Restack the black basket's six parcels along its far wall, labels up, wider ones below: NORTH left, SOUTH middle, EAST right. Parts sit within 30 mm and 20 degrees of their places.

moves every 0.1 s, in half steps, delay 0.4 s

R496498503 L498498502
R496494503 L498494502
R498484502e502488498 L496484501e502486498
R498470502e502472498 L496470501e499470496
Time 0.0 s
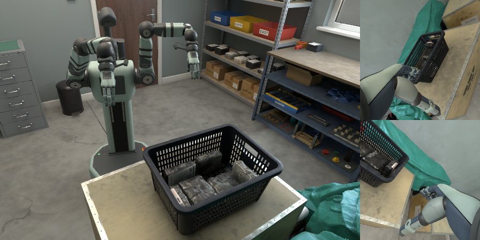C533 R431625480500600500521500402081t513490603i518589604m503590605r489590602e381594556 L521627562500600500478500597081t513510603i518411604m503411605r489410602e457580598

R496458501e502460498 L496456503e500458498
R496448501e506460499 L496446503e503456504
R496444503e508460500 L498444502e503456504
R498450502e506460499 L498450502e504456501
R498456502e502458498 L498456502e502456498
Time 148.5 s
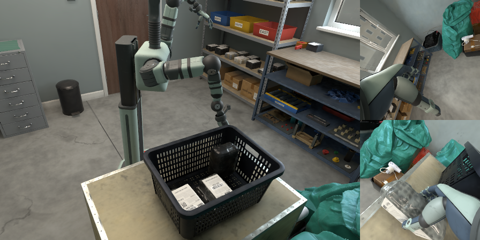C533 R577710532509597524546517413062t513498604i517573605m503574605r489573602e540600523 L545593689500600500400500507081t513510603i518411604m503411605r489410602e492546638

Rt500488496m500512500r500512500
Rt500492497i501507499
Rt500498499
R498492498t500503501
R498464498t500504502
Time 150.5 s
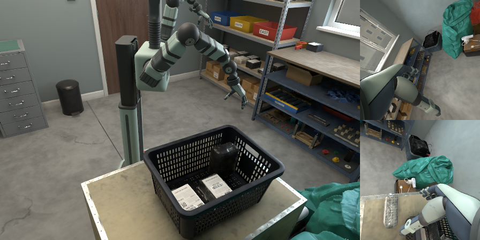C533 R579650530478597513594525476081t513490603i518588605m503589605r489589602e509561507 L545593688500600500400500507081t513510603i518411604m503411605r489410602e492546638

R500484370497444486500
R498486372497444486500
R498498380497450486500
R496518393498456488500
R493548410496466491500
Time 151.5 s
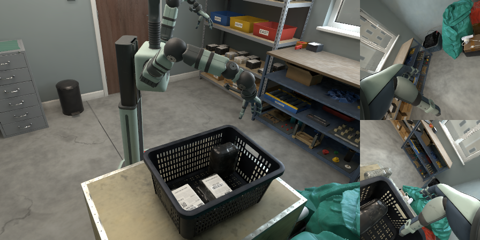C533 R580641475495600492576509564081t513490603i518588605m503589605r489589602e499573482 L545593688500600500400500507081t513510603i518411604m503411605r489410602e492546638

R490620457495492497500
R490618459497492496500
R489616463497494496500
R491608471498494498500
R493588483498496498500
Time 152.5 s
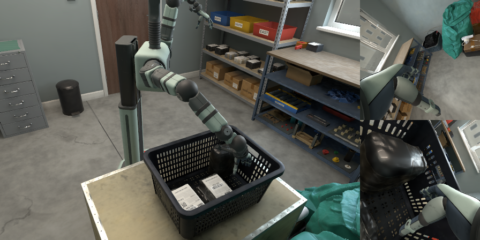C533 R576698452500599486564510576081t513490603i518588605m503589605r489589602e511610471 L545593688500600500400500507081t513510603i518411604m503411605r489410602e492546638

hold
hold
hold
hold
R499498504
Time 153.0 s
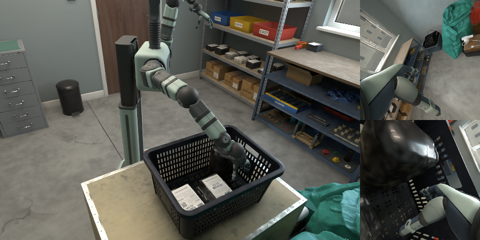C533 R576705452501599486564510576081t513490603i518588605m503589605r489589602e512616472 L545593688500600500400500507081t513510603i518411604m503411605r489410602e492546638

hold
hold
R498496502
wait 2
R498524502
R499550504
R497564505
R499560504
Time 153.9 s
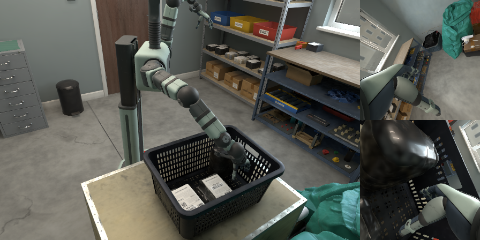C533 R576705452501599486564510576081t513490603i518588605m503589605r489589602e513616472 L545593688500600500400500507081t513510603i518411604m503411605r489410602e492546638

R499556504
R494550503
R487532498
R480512493
R478500490
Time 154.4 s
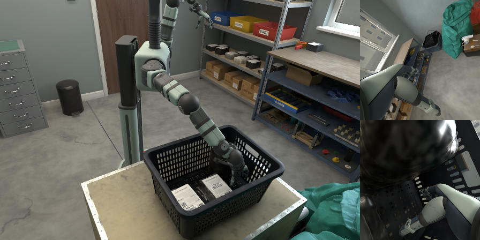C533 R576715453501599485564511576081t513490603i518588605m503589605r489589602e514627474 L545593688500600500400500507081t513510603i518411604m503411605r489410602e492546638

R480498492
R482498491
R484500493t502496499
Rt503494499
Rt503493498
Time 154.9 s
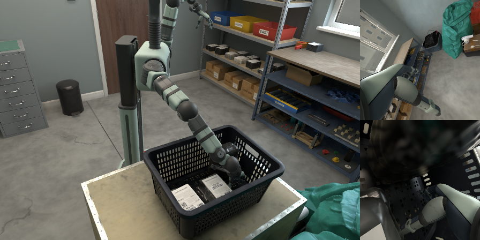C533 R574724451501599485564511576081t512492604i518588605m503589605r489589602e513635474 L545593688500600500400500507081t513510603i518411604m503411605r489410602e492546638

Rt503492498
hold
Rt503491498
Rt504491497
hold
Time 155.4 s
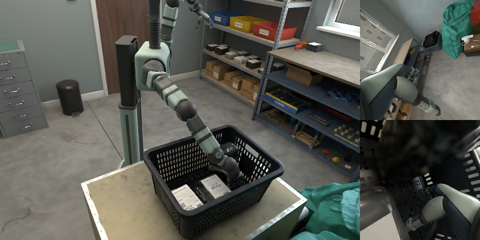C533 R572724450501599485564511576081t511493604i518588605m503589605r489589602e512634473 L545593688500600500400500507081t513510603i518411604m503411605r489410602e492546638

Rt503492497
hold
R496494501t502492497r501501500
R505470505t502489495i500505498m500504498r501504498
R514440508t502485492i500509495m500508496r500508496
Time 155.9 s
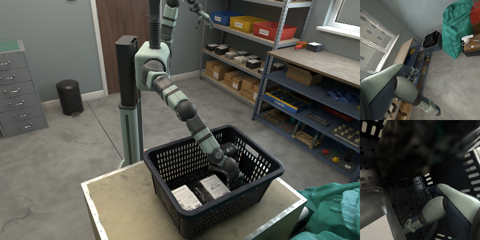C533 R572724450501599485564510576081t513491604i518588605m503589605r489589602e512634473 L545593688500600500400500507081t513510603i518411604m503411605r489410602e492546638

R516410509500504500500t500482489i500512493m500509494r500508495
R510392508498508502500t499491493m500506496r500506496e490394488
R505380507497520505500t498501500i500507496
R500378508495532507500t499506504i500504497
R496388511493546507500i500503497
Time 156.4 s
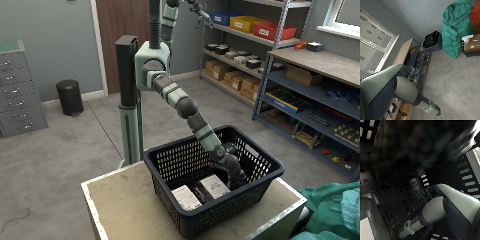C533 R573719451501599485564510576081t515482600i518591603m503593604r490594600e513628473 L545593688500600500400500507081t513510603i518411604m503411605r489410602e492546638

R493404518493558507500t500503502
R487428527493568507500t500502500
R484450534493572505500t500501500
R481468540492572501500
R478482545494572499500
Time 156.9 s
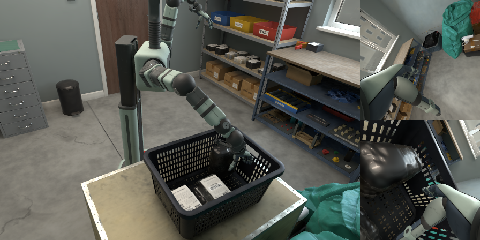C533 R574694453495599484576514563081t513477597i518597600m503599600r490599597e507599471 L545593688500600500400500507081t513510603i518411604m503411605r489410602e492546638

R478488547493572497500
R478488547493572497500
R478488547493572495500
R478490545495572493500
R479490543495568487500
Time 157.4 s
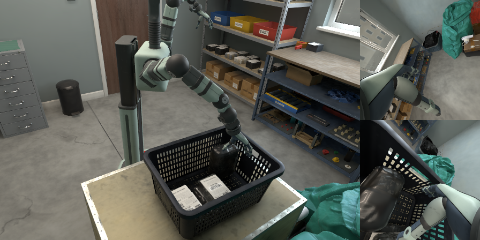C533 R570679462480597486598520501081t513480598i518597600m503599600r490599597e500583475 L545593688500600500400500507081t513510603i518411604m503411605r489410602e492546638

R482490536496564478500e528492527
R483496530496558470500
R484504525498552466500
R489514518499538472500
R494520511498524480500
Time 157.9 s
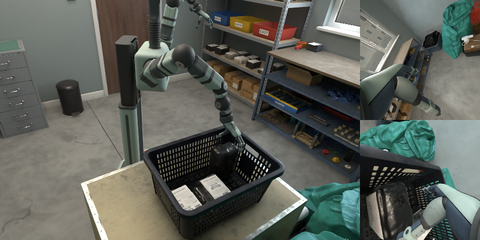C533 R565677472478597493583515446081t513480598i518597600m503599600r490599597e507577484 L545593688500600500400500507081t513510603i518411604m503411605r489410602e492546638

R495522505500512490500
R496520503
R498512500
hold
hold
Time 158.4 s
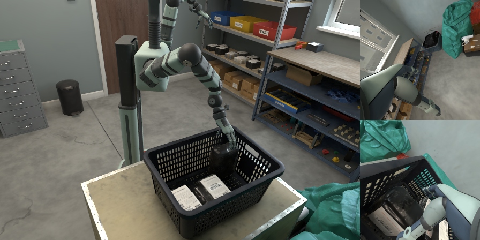C533 R562679479501600495552496415081t513480598i518597600m503599600r490599597e513578488 L545593688500600500400500507081t513510603i518411604m503411605r489410602e492546638

hold
hold
hold
R498500498
hold
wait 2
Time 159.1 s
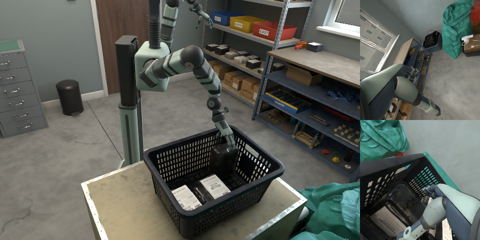C533 R562682479502600496550495414081t513480598i518597600m503599600r490599597e515579489 L545593688500600500400500507081t513510603i518411604m503411605r489410602e492546638

R499514496
R501530494
R501540494502498502500
R499542496
R498542498
R496540501
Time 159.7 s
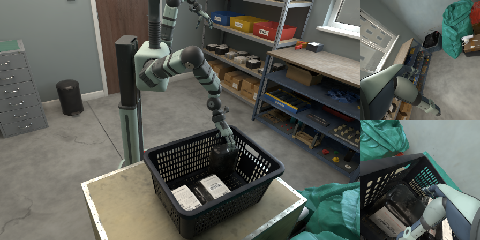C533 R562683479502600496550495414081t513480598i518597600m503599600r490599597e516580488 L545593688500600500400500507081t513510603i518411604m503411605r489410602e492546638

R498524502i500503497
Ri500502498
Ri501501498
Ri501500497
Rt500502501i501491504m501499501r500499501
